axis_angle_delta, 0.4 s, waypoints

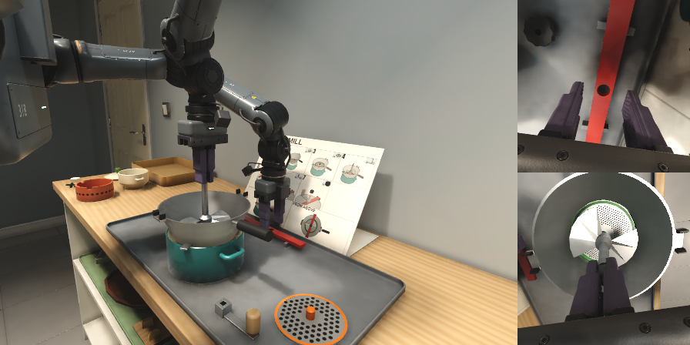R 366 25 216, 0 0 -100, -94 -34 0, 8. L 571 84 53, 0 0 -100, 95 30 0, 46. Base. Camera 203 -573 381, 43 87 -24, 90 -44 2

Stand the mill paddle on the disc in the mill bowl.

right position: 0.1 0.0 -1.8; gripper: 0.0
left position: 0.0 0.0 0.0
